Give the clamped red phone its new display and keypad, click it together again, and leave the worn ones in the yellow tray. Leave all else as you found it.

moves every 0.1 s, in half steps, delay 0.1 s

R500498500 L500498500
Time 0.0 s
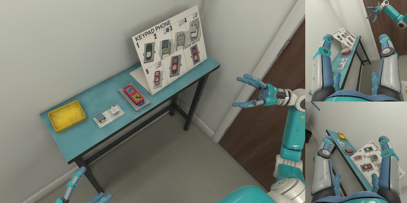C554 R589653375402507520521514597126t500427623i572500623m500572623r428500623e644707321 L463664291560507580577467445126t500573623i573500623m500427623r427500623e425705193

Ri502500499r498500499
Ri509500496r491500496
Ri512500494r488500494
Ri520500487r480500487
hold
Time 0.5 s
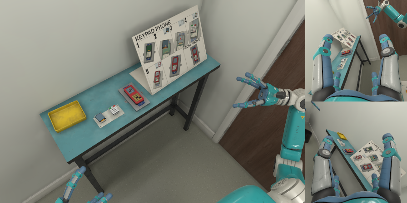C554 R589653375402507520521514597126t500427623i585500617m500572623r415500617e644707321 L463664292560507580577467445126t500573623i573500623m500427623r427500623e425705193

hold
Ri506500496r494500496
hold
hold
Li502500499r498500499
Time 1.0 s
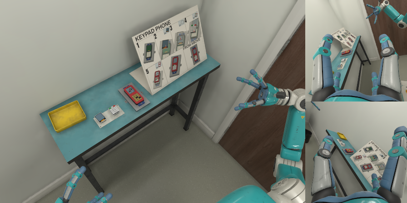C554 R589653375402507520521514597126t500427623i596500608m500572623r404500608e644707321 L463664292560507580577467445126t500573623i573500623m500427623r427500623e425705193

Li508500496r492500496
Li514500492r486500492
Li519500488r481500488
Li514500491r486500491
Li510500493r490500493
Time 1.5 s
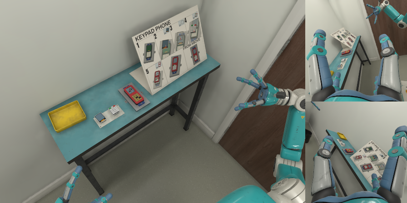C554 R589653375402507520521514597126t500427623i596500608m500572623r404500608e644707321 L463664292560507580577467445126t500573623i591500613m500427623r409500613e425705193

Li505500496r495500496
Li503500497r497500497
Rt500501500m500499500 Lt500499500m500501500
R491502493497498499500t500509500m500491500 L496496500491500499500t500491500m500509500
R473508487490494496500t500512500m500488500 L491496504476500499500t500488500m500512500
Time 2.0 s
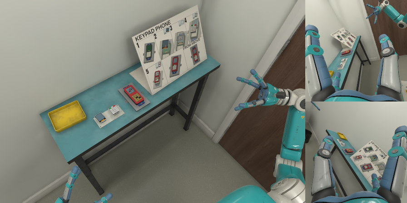C554 R588653375402507520521514597126t500428623i596500608m500571623r404500608e644707321 L463664292560507580577466446126t500572623i595500609m500428623r405500609e424704193

R453514480483490494500t500511500m500489500 L485496506465498499500t500489500m500511500
R438518475479486491500t500508499m500490499 L483496507462496498500t500492500m500511500
R427522469476484488500t500506500m500490500 L483496507463494500500t500494500m500511500
R421526465474482482500t500505500m500489500 L483498507462492502500t500495500m500511500
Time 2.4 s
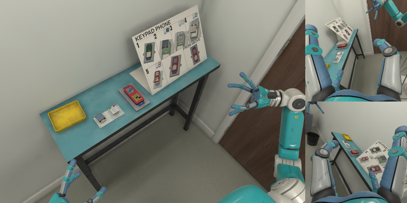C554 R577657370402515511514526596101t500442623i596500608m500557623r404500608e643706323 L460664293559526577577453457101t500558624i596500608m500443624r404500608e414691196

R417528464476482477500t500506500m500488500 L483496507465488503500t500495500m500511500
R417526464478484477500t500507500m500489500 L486496508465486505500t500494499m500511497
R417526464479486474500t500508500m500489500 L486498508468484506500t500492499m500511494
R418526466483486472500t500508500m500495500e468472549 L485498506468480506500t500492500m500512491
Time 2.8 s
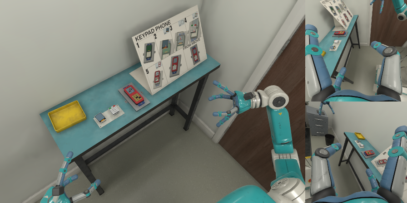C554 R559664362405531495508541591080t500450623i596500608m500544623r404500608e641701331 L456665295551548571582447478080t500551623i596500608m500457622r404500608e407676199

R417526464484486470500t500507500m500495500 L485498506470476505500t500492498m500512490
R417528464487488468500t500507500m500496500 L485498506473476507500t500493497m500511494
R417528464490492465500t500503500m500493499 L486500508473476508500t500490493m500504497
R417528464492494464500t500516497i496500503m500476493r504500503 L486500508473474508500t500488490m500503499
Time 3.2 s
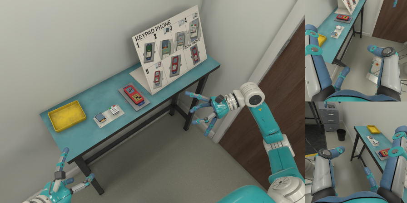C554 R541671355416550482511549586065t500459623i596500608m500537623r404500608e631693343 L453666296536565566586449504056t500540621i596500608m500471612r404500608e404663205

R417528464497496465500t500503499i500500501m500496499r500500501e421464551 L485500506477472507500t500488492m500502499
R417530464499496464500t500514497i498500502m500486496r502500502e408468545 L487500505479470506500t500493498m500506497
R416530462500498463500t500497501i502500498m500511503r498500498 L487502505481468507500t500494500i499500502m500517491r501500502
R416532462503502464500 L488502507481466507500t500504502i501500500m500500501r499500500
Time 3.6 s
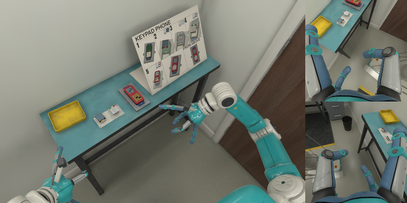C554 R524679347433571477521548585040t500470621i595500610m500523620r405500610e612685353 L449667298519578560585457530038t500527613i596500608m500476610r404500608e402655212

R418532462508504465500 L488502507483466507500t500502498m500495503
R418532462509506464500 L488502507485466506500t500499497m500493503
R418532462510508466500 L487504505488466507500t500497498m500496501
R418532462513508469500e383470488 L487504505490464506500
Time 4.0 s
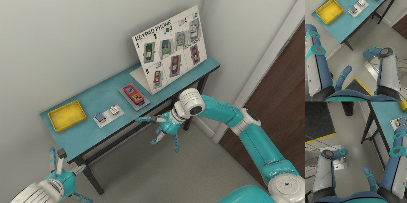C554 R506687340454587483536536586056t500465623i596500608m500535623r404500608e588677356 L446668299500585552576466556039t500527611i597500608m500475611r403500608e403651222

R418532462517510472500m500501500e383474476 L487502505491464506500
R418534462519512473500 L488502507491464506500
R423532464520512475500e399454467 L491502504493472505500
R434526468518512480500e414450467
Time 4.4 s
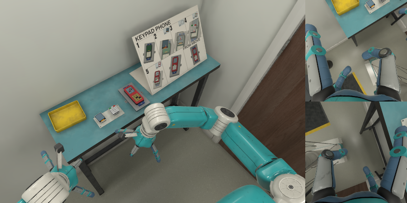C554 R489695332474596497548516586057t500465623i596500608m500535623r404500608e565669350 L442670301483588544560474576039t500526611i597500608m500474611r403500608e404649229

R448520473516510485500e434464468
R461514479513508489500
R478508487
hold
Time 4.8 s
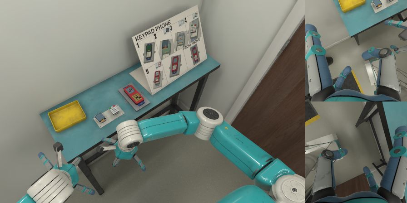C554 R478700328485599508555501584057t500465623i596500608m500535623r404500608e553663344 L442670301482588543558474578039t500526611i597500608m500474611r403500608e404649230

R499498498500500500500
hold
hold
hold
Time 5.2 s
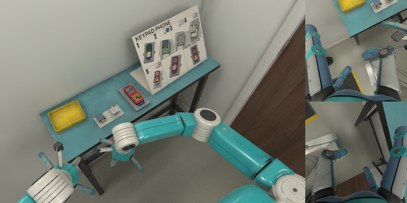C554 R478700328486599509555501583057t500465623i596500608m500535623r404500608e553663344 L442670301482588543558474578039t500526611i597500608m500474611r403500608e404649230

hold
R502496499
R502494499 L502496499
hold
R501496497 L501496497
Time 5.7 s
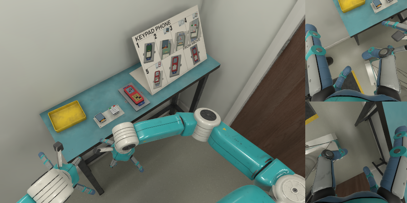C554 R478700328486599509555501583057t500465623i596500608m500535623r404500608e553663344 L442670301482588543558474578039t500526611i597500608m500474611r403500608e404649230

L501496497
hold
B501500499
B508500494
B520500484
B533499471
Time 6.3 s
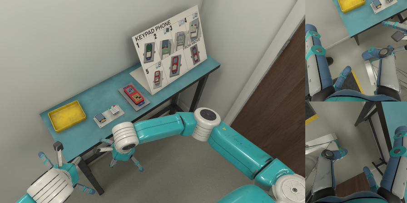C554 R478699329485599509555501583057t500465623i596500608m500535623r404500608e552663345 L442669302482588543558474577039t500526611i597500608m500474611r403500608e404648232

B544498461
R501500504 L501500504 B553497455
B560496454
R501498502 L501498502 B563494456
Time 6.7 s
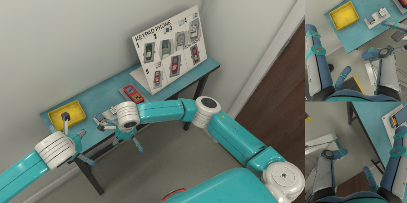C554 R480699356487599511566501575057t500465623i596500608m500535623r404500608e557663365 L441669334488588545568474569039t500526611i597500608m500474611r403500608e393649276

B562494460
B558493469
B551492480
B541491490
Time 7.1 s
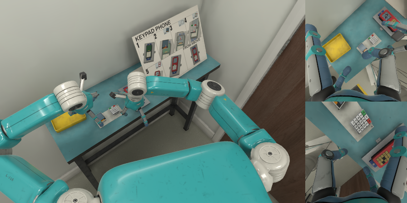C554 R488700388489599512578501563057t500465623i596500608m500535623r404500608e565663383 L445670373495589546578474557039t500526611i597500608m500474611r403500608e388648321

R500494494 L499494492 B529490501
R499494492 B516489513
hold
L500496494
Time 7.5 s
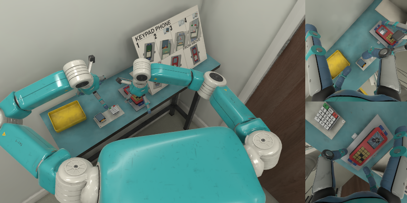C554 R488700398489599512579501562057t500465623i596500608m500535623r404500608e563663390 L445670384496589546580475555039t500526611i597500608m500474611r403500608e386648328

hold
hold
hold
hold
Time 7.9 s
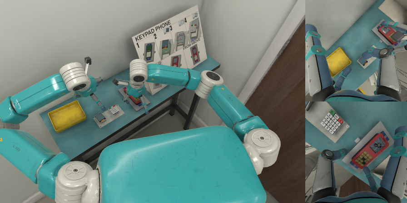C554 R487700398489599513578501562057t500465623i596500608m500535623r404500608e563663390 L444670383496589546579474556039t500526611i597500608m500474611r403500608e386648328

hold
hold
hold
R511504506 B500500500
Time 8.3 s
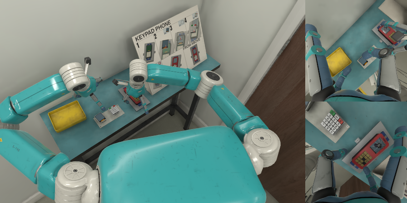C554 R487700398489599513578501562057t500465623i596500608m500535623r404500608e563663390 L444670383496588546579474556039t500526611i597500608m500474611r403500608e386648328

R520512513502502499500
R525514514
R521512515
R514508509502500499500
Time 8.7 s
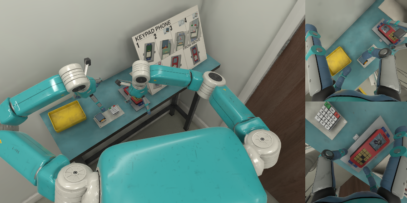C554 R491702400489599513579500562057t500465623i596500608m500535623r404500608e567665391 L444669382496588547579474556039t500526611i597500608m500474611r403500608e386648327

hold
R501496497 L501496497
hold
hold
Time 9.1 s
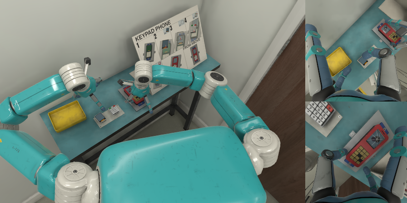C554 R492703401490598514579499562057t500465623i596500608m500535623r404500608e568665391 L444670383496588546579474556039t500526611i597500608m500474611r403500608e386648327

hold
R501506497
R499514498
R500516500
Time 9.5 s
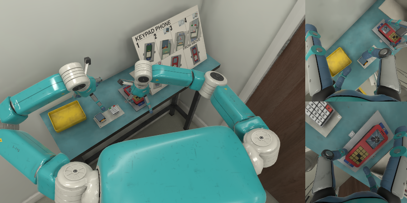C554 R492704401490598514579499562057t500465623i596500608m500535623r404500608e568666391 L444670383496588546579474556039t500526611i597500608m500474611r403500608e386648328

R499512498
hold
hold
R499498498501500502500
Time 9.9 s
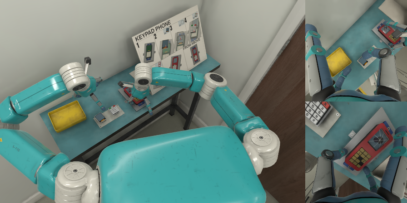C554 R492707401490598514579499562057t500465623i596500608m500535623r404500608e568667391 L444670383496588546579474556039t500526611i597500608m500474611r403500608e386648328

hold
hold
Rt500504500m500496500
Rm500495500
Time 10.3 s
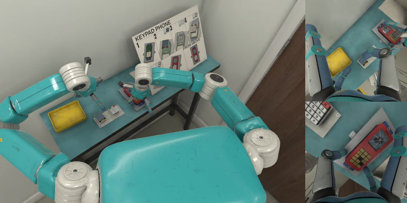C554 R492707401489598514579500562057t500465623i596500608m500535623r404500608e568667391 L444670383496588546579474556039t500526611i597500608m500474611r403500608e386648328

Rt500504500m500495500
Rt500504500m500495500
Rt500504500m500495500
Rt500504500m500495500
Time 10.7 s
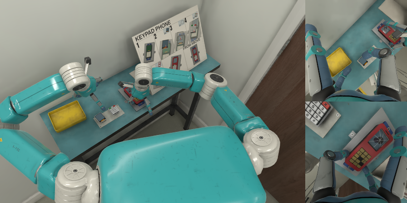C554 R492707401489598514579500562046t500470623i596500608m500530623r404500608e568667391 L444670383496588546579474556039t500526611i597500608m500474611r403500608e386648328

Rt500504499m500493498
Rt500513495i499500502m500480492r501500502
Rt500522490i497500503m500468483r503500503
Rt500524488i495500504m500466480r505500504
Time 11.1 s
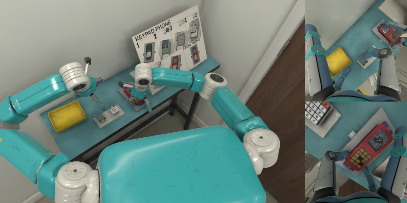C554 R492707401489598514579500561043t500472623i596500609m500528623r404500609e568667391 L444670383496588546579474556039t500526611i597500608m500474611r403500608e386648328

Rt500524488i495500504m500465480r505500504
Ri495500504r505500504
R502494499i495500504m500466481r505500504
R502492499i494500504r506500504
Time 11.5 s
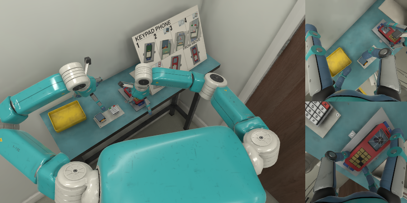C554 R492707401489598514579500562041t500473622i590500613m500528623r410500613e568667391 L444670383496588546579474556039t500526611i597500608m500474611r403500608e386648328

Ri494500504r506500504
R499492498i494500504r506500504
R499494498i494500503r506500503
R499494498i494500503r506500503
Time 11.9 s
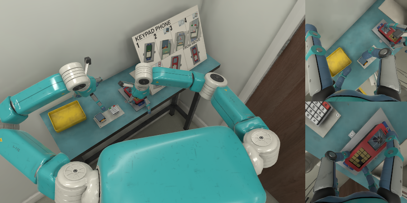C554 R492706401489598514579500562041t500473622i583500618m500528623r417500618e568667391 L444670383496588546579474556039t500526611i597500608m500474611r403500608e386648328

R501494497
R502492499i495500502r505500502
R502492499
R499492498
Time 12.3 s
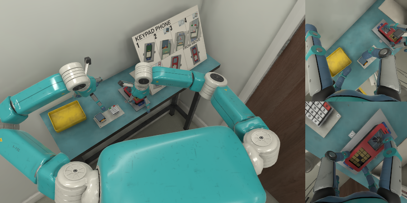C554 R492705402489598514579500561041t500473622i577500621m500528623r423500621e568666391 L444670383496588546579474556039t500526611i597500608m500474611r403500608e386648328

R499492498
R501488497
R501486497
hold
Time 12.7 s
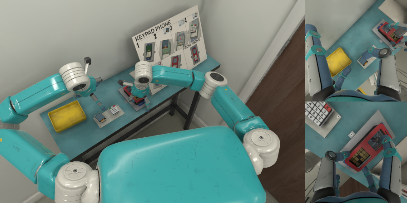C554 R492704401489598514579500561041t500473622i575500621m500528623r425500621e568665391 L444670383496588546579474556039t500526611i597500608m500474611r403500608e386648328

hold
hold
R505488496t500522490m500468483
R512478491503500501500t500520491m500470485
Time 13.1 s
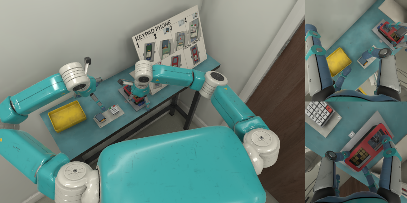C554 R492703401489598514579500561041t500473622i575500621m500528623r425500621e568665391 L444670383496588546579474556039t500526611i597500608m500474611r403500608e386648328

R526478483506500504500m500471486
R540484476509500507500t500519492m500472487e546498512
R554490468514500507500t500518493m500473488e562492514
R560494461516500507500e565496511
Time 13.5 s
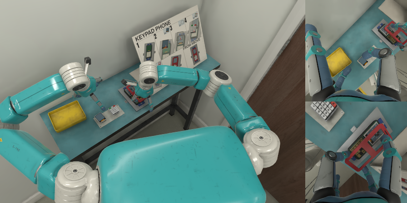C554 R498699398485597520579499562042t500473622i575500621m500528623r425500621e577664394 L444670383496588546579474556039t500526611i597500608m500474611r403500608e386649328

R557496464514500507500m500474488
R552496475511500506500 L504500499
R550496485511500506500t500517493 L515508505496500500500e507494512
R547494494511500506500 L530518512491500499500e517488528
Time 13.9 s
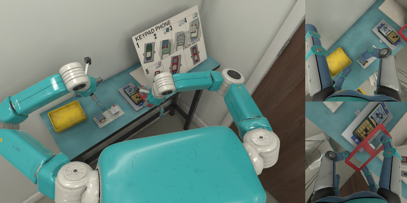C554 R510699391480594529579497561042t500472623i575500621m500528623r425500621e589665394 L445670383496589546579475556039t500526611i597500608m500474611r403500608e387648329

R545496504509502505500m500475489 L549528519487500499500e532496548
R542496513509502505500 L562536527482500498500e544502562
R542494524510500504500 L572546534478500498500e555500568
R541492533513500506500 L581552535477500496500
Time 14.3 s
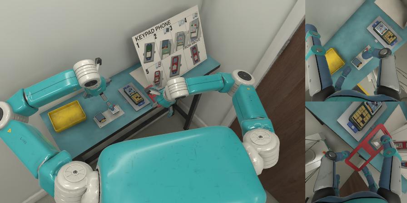C554 R519698393477590536579496561042t500472623i575500621m500528623r425500621e601665393 L456677388497593535579481558039t500526611i597500608m500474611r403500608e396647341

R539492543514500507500 L583556536475500497500
R537494550514500509500 L581560535476500499500
R538494552514500509500 L579562535476500499500
R536494548514500507500 L575562533478500498500
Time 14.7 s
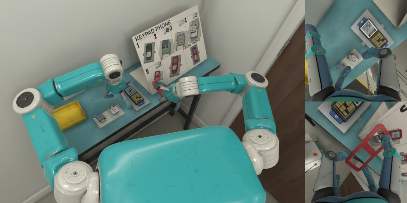C554 R527697403472584545580494560042t500472623i575500621m500528623r425500621e614665390 L473690396498598517579491561039t500526611i597500608m500474611r403500608e413653355

R528494538513500506500 L565554528481500497500
R520494529510500504500 L555546524484500498500
R510496513 L541534516487500499500
R503496503 L530524512491500499500
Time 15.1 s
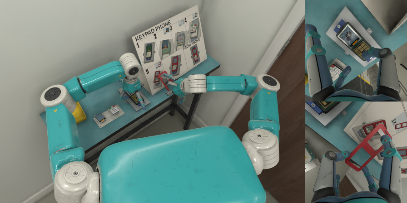C554 R533697411468579552580493560042t500472623i575500621m500528623r425500621e621665388 L487702401499600502578499562039t500526611i597500608m500474611r403500608e428658361

L515510505
hold
hold
hold
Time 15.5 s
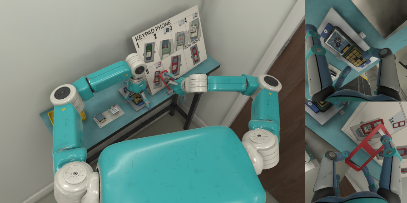C554 R533697411468579552580493560042t500472623i575500621m500528623r425500621e621665388 L490705402499600500579501562039t500526611i597500608m500474611r403500608e430659362

L500508500499498498500
L500518500
L502518499
L502512499
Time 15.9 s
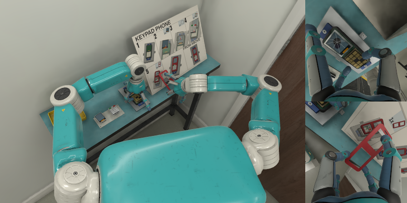C554 R533697411468579552580493560042t500472623i575500621m500528623r425500621e621665388 L489707402500600499578500563039t500526611i597500608m500474611r403500608e430661362

hold
L499500498
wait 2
Lt500495500m500504500
hold
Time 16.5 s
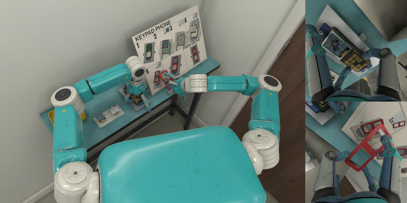C554 R533697411468579552580493560042t500472623i575500621m500528623r425500621e621665388 L490709402500600499578500563038t500526611i597500608m500474611r403500608e430661362

Lm500504500
Lt500501500m500500501
Lt500499499i499500501m500503499r501500501
Lt500498498i497500503m500505497r503500503
L501496497i495500504r505500504
L502492499t500496499i495500504m500505498r505500504
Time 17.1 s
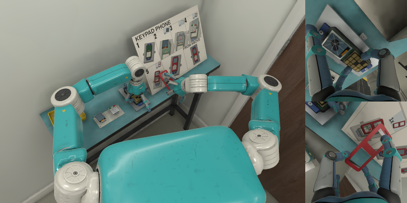C554 R533697411468579552580493560042t500472623i575500621m500528623r425500621e621665388 L490709402500600499578500563033t500523611i595500610m500477610r405500610e430661362

L500486500t500496498i496500503m500506497r504500503
L501480497t500495498i495500504m500507497r505500504
L501482497t500494497i495500504m500508496r505500504
Li494500504m500509496r506500504
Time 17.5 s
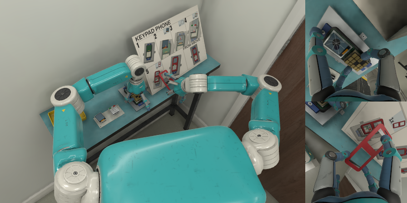C554 R533697411468579552580493560042t500472623i575500621m500528623r425500621e621665388 L490707402500600499578500563033t500523611i590500614m500477611r410500614e430660362

hold
L499498498
Li495500503r504500503
L491496495t500495498i495500503m500507497r505500503
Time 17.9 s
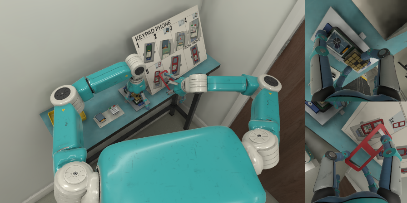C554 R533697411468579552580493560042t500472623i575500621m500528623r425500621e621665388 L490706402500600499578500563033t500523611i584500618m500477611r416500618e430660362

L474494489t500496498m500506497r503500502
L455494484500498500500t500497498i499500500m500505498r498500499
L439492477i501500499m500504498r497500498
L424490472500496500500t500498499i503500498r496500497
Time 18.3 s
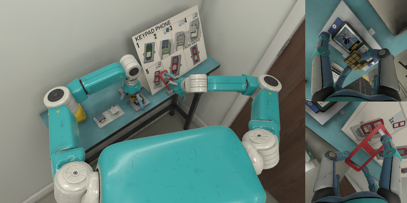C554 R533697411468579552580493560042t500472623i575500621m500528623r425500621e621665388 L481705399500600499577500563033t500523611i580500620m500477611r417500619e421660359

L411488466500496500500i504500498m500503499r495500496
L404488465500496500500i504500497r497500498
L404488463500496500500i504500497
L404490463500496500500t500499499i504500497r499500499
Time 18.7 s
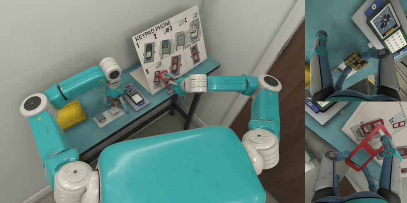C554 R533697411468579552580493560042t500472623i575500621m500528623r425500621e621665388 L461703393500600500575500566033t500523611i584500617m500477611r413500616e404658348

L402494464498494501500i504500498r499500499
L402494464r498500499
L402496464500496500500i502500499m500502499r498500499
L402498464500496500500r499500499
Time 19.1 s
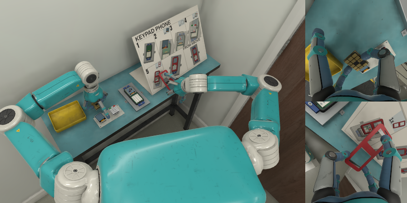C554 R533697412468579552580493560042t500472623i575500621m500528623r425500621e621665388 L440703385501600500573500568033t500523611i588500615m500477611r411500614e390656333

L404500463500496500500r497500497
L414500467500496500500
L426500471500496500500
L439498477499496503500
